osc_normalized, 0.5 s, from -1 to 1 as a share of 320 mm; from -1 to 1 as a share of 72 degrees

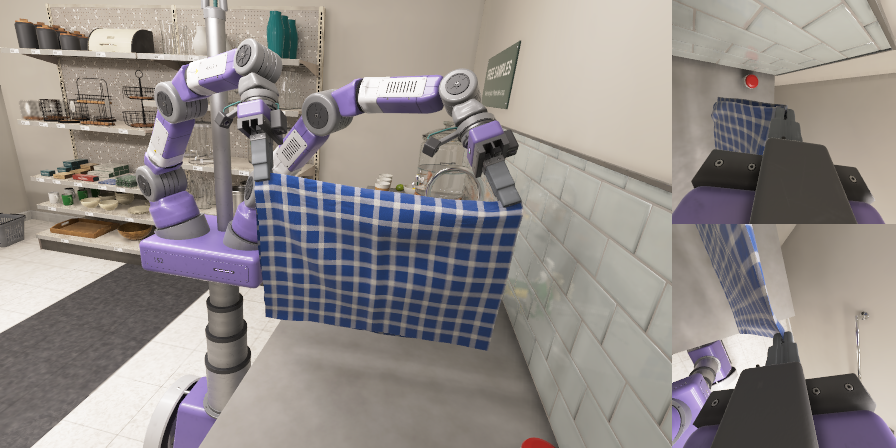R 382 315 437, 46 23 -86, 89 -6 46, 3. L 365 736 435, 58 40 -71, 80 -14 58, 2. Camera 990 581 584, -92 -19 -34, -22 97 5

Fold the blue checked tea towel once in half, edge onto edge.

[0.101, -0.002, -0.034, 0.000, 0.000, 0.000, 0.97, 0.166, -0.002, -0.034, 0.000, 0.000, 0.000, 0.98]
